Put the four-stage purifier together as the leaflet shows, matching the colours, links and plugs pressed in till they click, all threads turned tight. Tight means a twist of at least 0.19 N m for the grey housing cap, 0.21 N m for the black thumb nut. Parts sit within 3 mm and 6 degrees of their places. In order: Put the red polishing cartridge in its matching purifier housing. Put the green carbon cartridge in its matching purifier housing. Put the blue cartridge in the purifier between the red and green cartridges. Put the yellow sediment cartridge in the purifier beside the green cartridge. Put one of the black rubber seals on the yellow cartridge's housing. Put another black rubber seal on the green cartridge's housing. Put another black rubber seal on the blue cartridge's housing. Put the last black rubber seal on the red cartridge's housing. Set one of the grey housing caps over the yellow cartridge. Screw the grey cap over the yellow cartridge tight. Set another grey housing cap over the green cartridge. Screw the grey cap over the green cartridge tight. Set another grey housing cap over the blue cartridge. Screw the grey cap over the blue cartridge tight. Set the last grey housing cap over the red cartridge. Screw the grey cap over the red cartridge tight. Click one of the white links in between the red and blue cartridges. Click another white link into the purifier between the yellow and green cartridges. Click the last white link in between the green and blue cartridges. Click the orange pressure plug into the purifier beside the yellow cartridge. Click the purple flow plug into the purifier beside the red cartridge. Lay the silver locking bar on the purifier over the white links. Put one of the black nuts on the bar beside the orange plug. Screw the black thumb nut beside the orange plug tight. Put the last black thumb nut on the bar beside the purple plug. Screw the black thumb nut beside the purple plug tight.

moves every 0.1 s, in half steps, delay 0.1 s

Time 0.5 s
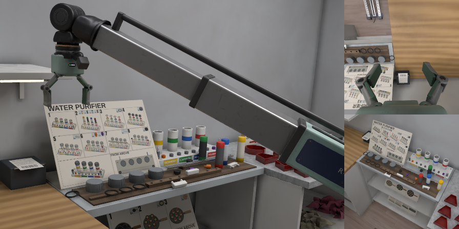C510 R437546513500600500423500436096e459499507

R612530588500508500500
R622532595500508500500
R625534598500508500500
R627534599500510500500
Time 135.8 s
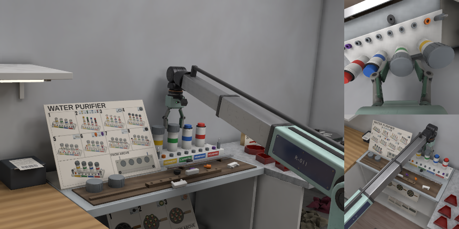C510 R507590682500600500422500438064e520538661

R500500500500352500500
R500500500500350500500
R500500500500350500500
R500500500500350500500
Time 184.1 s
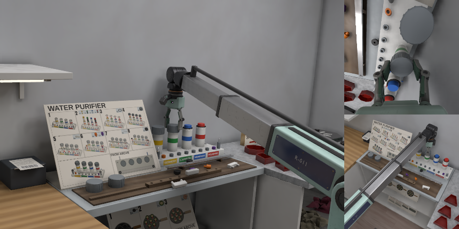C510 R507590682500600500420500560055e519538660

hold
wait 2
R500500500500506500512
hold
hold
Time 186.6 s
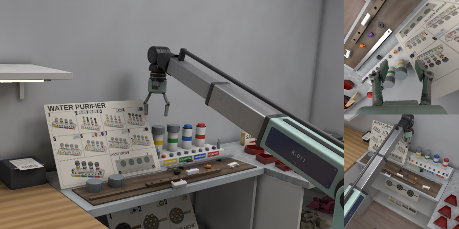C510 R486569635500600500400500491066e500520613

R433506349498428499500
R435524354498430499500
R436546361498434499500
R444580378499440502500
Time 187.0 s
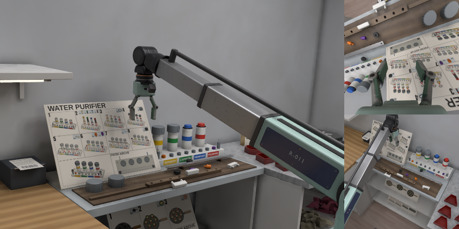C510 R475571610501600500413501452070e491523591

R451606391499446502500
R457624403499454502500
R459630410500458500500
R462628416500460500500
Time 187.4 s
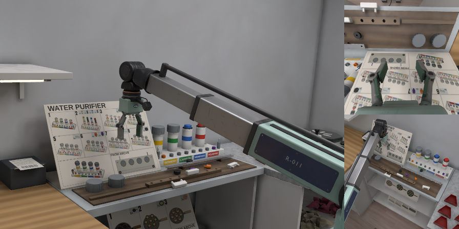C510 R467588592500600500431500427070e485540575

R468620423498462499500
R474596439498470499500
R482568457499480502500
R489536476
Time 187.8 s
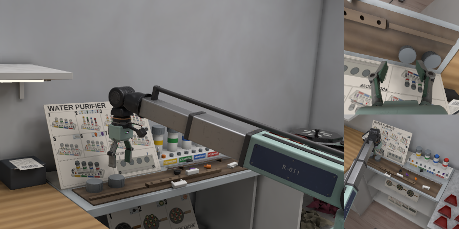C510 R462607579501600500448500415070e482555565

R496516489499496502500
hold
hold
hold
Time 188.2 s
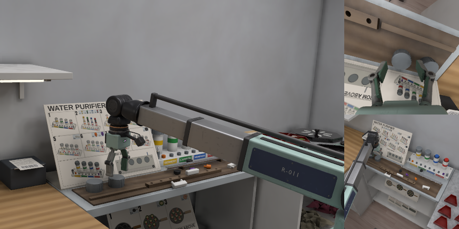C510 R461610577500600500450500413070e482557564

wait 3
R499516502
R497532501
R497544501
R499542502
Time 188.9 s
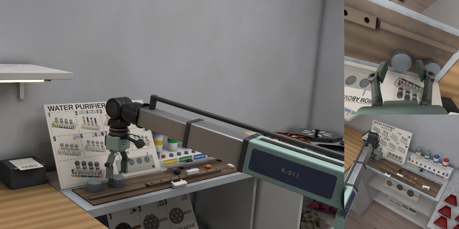C510 R460614578500600500450500413070e481560564

R500528500
hold
R500504500
R500502500500500500460
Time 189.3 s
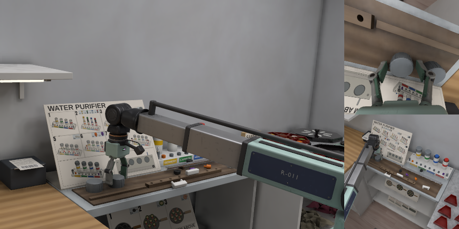C510 R460618578500600500450500413070e481563564

R500500500500500500460
R500500500500500500460
R500500500500500500460
R500500500500500500460
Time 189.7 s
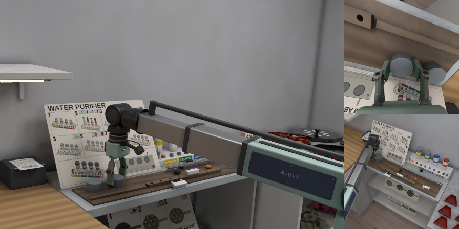C510 R460618578500600500450500413055e481564564

R500500500500500500490
R500500500500500500490
R500500500500500500490
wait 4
R501480503
R505456509500496500500
R517428531500488500500
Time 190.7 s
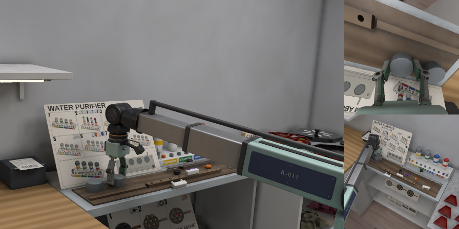C510 R460617578500600500450500413054e481563564

R531408555501480498500
R540394579501474498500
R547384588500468500500
R551380594500466500500
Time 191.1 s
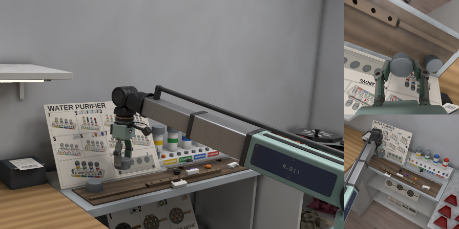C510 R466599589500600500463500407054e486547574

R553382598500464500500
R557392605501462498500
R561408614501460498500
R567436625500456500500
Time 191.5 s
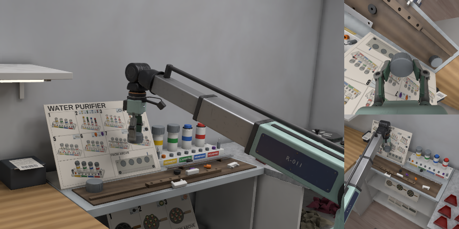C510 R475580606500600500484500401054e493530590

R572462634500452500500
R574482639500450500500
R575492642500448500500
R577498643500448500500
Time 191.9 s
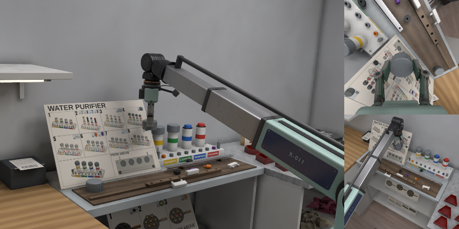C510 R487575628500600499512499401054e503526611

R578500645503448499500
R578500645503448499500
R576500645503448499500
R577504643500448500500
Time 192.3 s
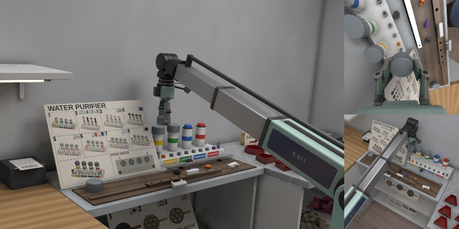C510 R500575653500600500541500409054e514525633

R577508643500448500500
R577512643500450500500
R575516642500450500500
R572518634500452500500
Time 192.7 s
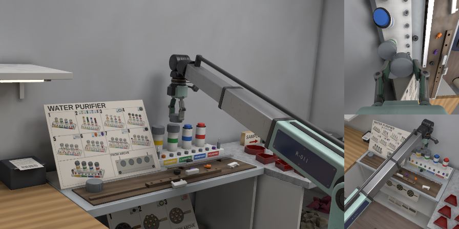C510 R513577676500600499565499424054e525526656

R566518623502456501500
R552514595503466499500
R537510566503476499500
R520506535501486498500
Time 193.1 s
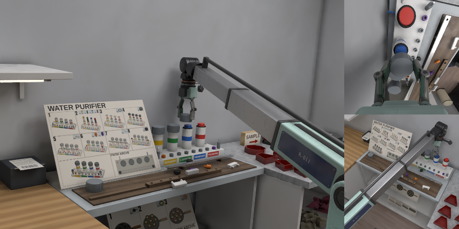C510 R523580694500600500580500440054e533529672

R508502517
R504500506500498500500
hold
hold
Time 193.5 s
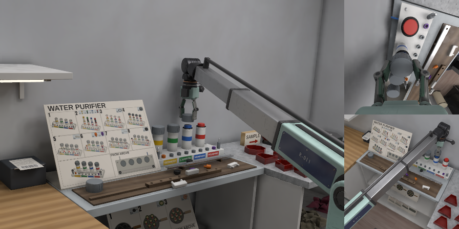C510 R524580696500600500582500443054e533529674

hold
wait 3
R499516497
R500532496
R500540496
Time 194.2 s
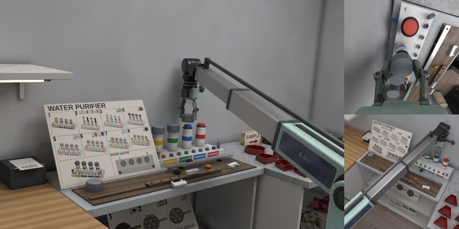C510 R524582696500600500582500442054e533531673

R501536498
R500526500
R499520502
R499514502
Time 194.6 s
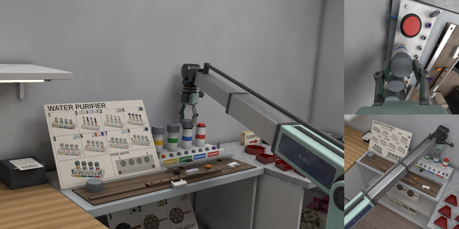C510 R524587695500600500582500442054e534535673

R499512502
hold
R499510502
hold
hold
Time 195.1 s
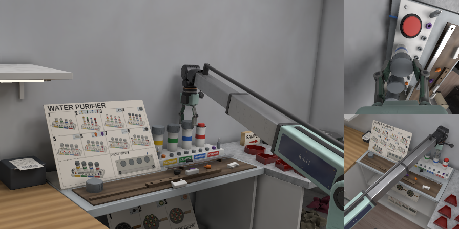C510 R524587696501600500582499442054e533536673

R497500501
R497494501
hold
R499500502
R502504501
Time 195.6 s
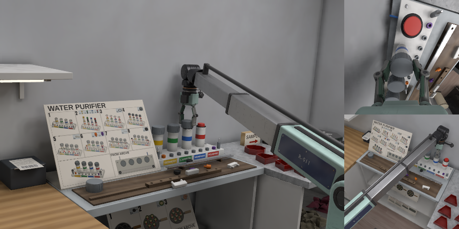C510 R523587696500600500582500442054e533535673

R502506501
R500508500
R500512500
hold
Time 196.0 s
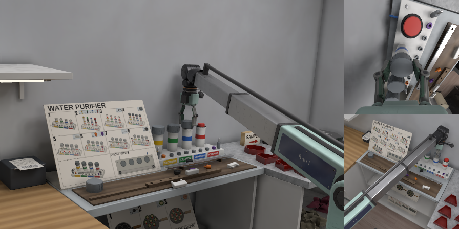C510 R524587696500600500582500442054e533535674

hold
hold
R501502498
R502494496
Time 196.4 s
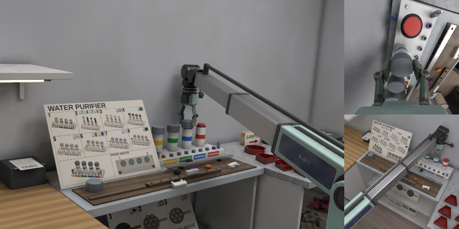C510 R524587696501600500582499442054e533536674

R502498496
R502502496
R500504500
R498506504
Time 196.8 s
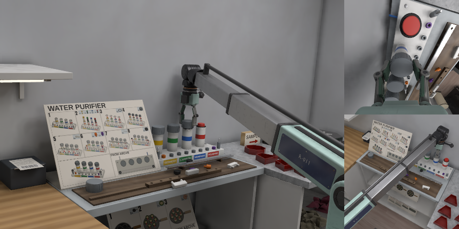C510 R524587695500600500582500442054e534536673

R498506504
R499508502
hold
hold
